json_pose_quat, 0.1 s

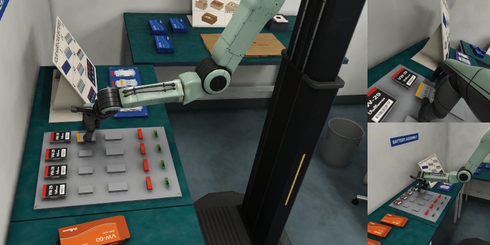R 663 -71 31, 26 1 -97, 4 -100 0, 33, tips 21 20 132, 21 92 133, 8 52 89, -13 49 79. Base. Camera 628 1054 911, -23 -77 -59, -97 21 9
{"arm": {"position": [0.663, -0.071, 0.031], "rotation": [0.002, -0.991, -0.022, -0.131], "gripper": 0.033, "thumb": [0.021, 0.020, 0.132], "index": [0.021, 0.092, 0.133], "middle": [0.008, 0.052, 0.089], "ring": [-0.013, 0.049, 0.079]}, "base": [0.000, 0.000, 0.000]}

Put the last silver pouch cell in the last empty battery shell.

{"arm": {"position": [0.662, -0.071, 0.027], "rotation": [0.002, -0.991, -0.023, -0.132], "gripper": 0.032, "index": [0.021, 0.092, 0.134], "ring": [-0.013, 0.049, 0.080]}}
